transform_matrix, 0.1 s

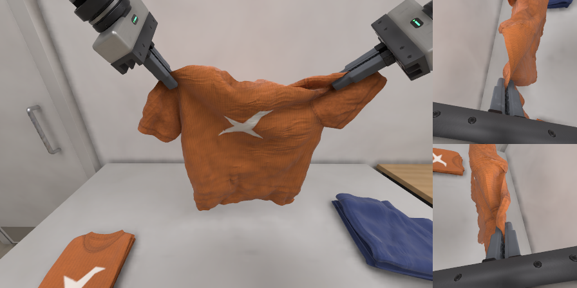R 467 -245 1340, 49 56 -67, 82 -3 58, 3. L 475 92 1340, 51 -44 -74, -82 2 -58, 3. Base. Head 0 27. Camera 128 0 1370, 89 0 -45, 0 -100 0
right matrix: -0.309 0.816 0.489 0.467 0.825 -0.026 0.564 -0.245 0.473 0.578 -0.665 1.340; gripper: 0.003
left matrix: -0.269 -0.815 0.513 0.475 -0.899 0.021 -0.438 0.092 0.346 -0.579 -0.738 1.340; gripper: 0.003
base: 0.000 0.000 0.000
head: -0.001 0.470

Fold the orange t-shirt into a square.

right matrix: -0.307 0.818 0.487 0.471 0.825 -0.026 0.564 -0.245 0.474 0.575 -0.667 1.339; gripper: 0.006
left matrix: -0.267 -0.817 0.511 0.479 -0.899 0.020 -0.438 0.093 0.347 -0.576 -0.740 1.339; gripper: 0.006
base: -0.011 0.000 -0.002
